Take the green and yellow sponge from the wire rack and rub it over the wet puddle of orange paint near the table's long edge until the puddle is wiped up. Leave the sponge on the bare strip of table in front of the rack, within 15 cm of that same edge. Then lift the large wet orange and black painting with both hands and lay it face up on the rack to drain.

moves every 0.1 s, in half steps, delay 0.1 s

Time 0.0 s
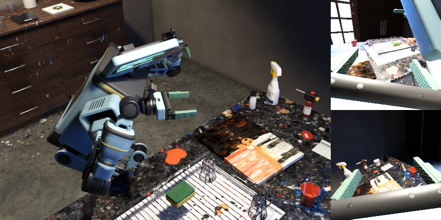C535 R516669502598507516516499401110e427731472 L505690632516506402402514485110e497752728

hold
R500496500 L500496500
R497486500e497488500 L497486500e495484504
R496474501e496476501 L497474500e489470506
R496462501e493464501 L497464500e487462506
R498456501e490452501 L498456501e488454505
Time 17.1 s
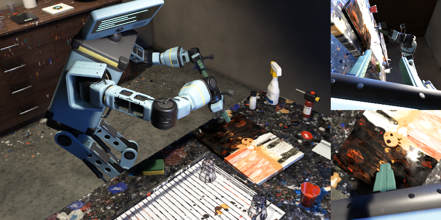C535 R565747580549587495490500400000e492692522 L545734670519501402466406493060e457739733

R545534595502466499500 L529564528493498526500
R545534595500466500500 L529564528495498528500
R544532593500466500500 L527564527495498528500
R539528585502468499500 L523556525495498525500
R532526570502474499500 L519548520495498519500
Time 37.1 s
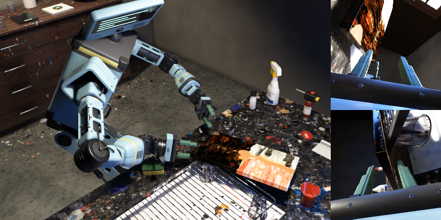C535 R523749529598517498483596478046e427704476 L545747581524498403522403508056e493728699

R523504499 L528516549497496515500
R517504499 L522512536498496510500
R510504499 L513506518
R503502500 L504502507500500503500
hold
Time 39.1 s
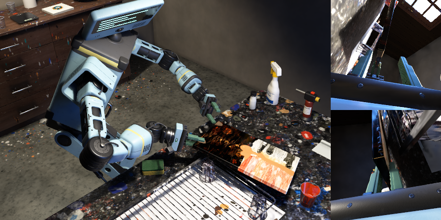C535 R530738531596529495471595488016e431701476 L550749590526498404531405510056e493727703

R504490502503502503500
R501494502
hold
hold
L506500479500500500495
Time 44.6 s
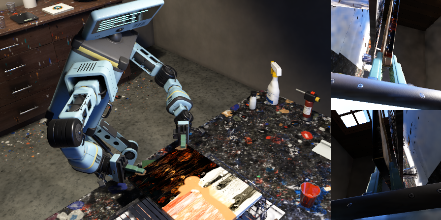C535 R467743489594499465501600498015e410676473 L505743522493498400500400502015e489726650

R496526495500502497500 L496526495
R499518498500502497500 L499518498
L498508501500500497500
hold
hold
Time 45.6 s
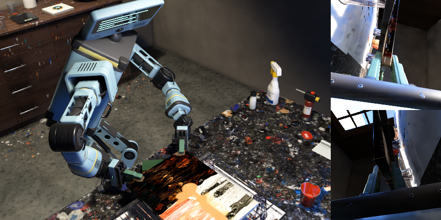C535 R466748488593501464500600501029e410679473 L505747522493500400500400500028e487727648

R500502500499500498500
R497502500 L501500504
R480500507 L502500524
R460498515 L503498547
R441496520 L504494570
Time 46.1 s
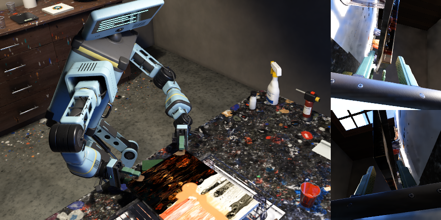C535 R462748490593500464500600500045e410680473 L505747527493500400500400500045e489728654

R427494522 L504488586
R422486516 L505478590
R425480507 L502470584
R437480503 L504472570
R454484502e487496500 L502476553e508492535
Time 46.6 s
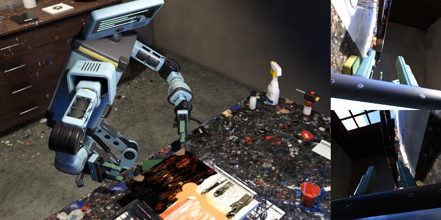C535 R443744494593500464500600500045e409681473 L507742549493500400499400500045e495727678

R474490501e486496502 L502486530e510486531
hold
hold
hold
hold
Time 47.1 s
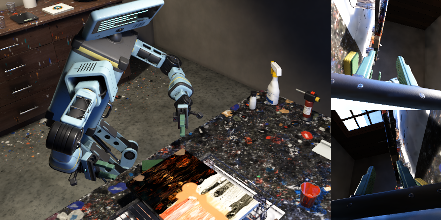C535 R439743494593500464500600500045e407681473 L507740553493500400500400500045e497725683

hold
hold
hold
hold
hold
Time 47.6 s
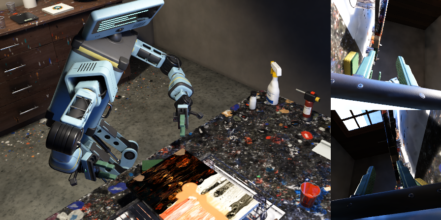C535 R439743494593500464500600500045e407681473 L507740553493500400500400500045e497725682

hold
hold
hold
hold
hold
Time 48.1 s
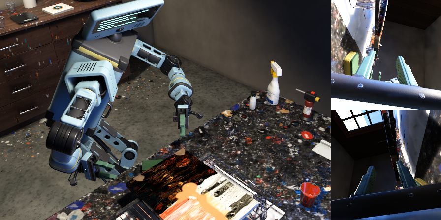C535 R439743494593500464500600500045e407681473 L507740553493500400500400500045e497725682

hold
hold
hold
hold
hold
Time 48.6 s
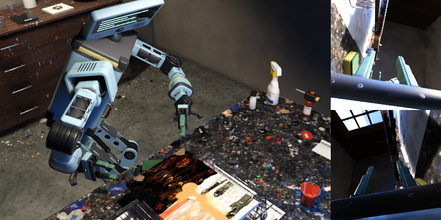C535 R439743494593500464500600500045e407681473 L507740553493500400500400500045e497725682

done
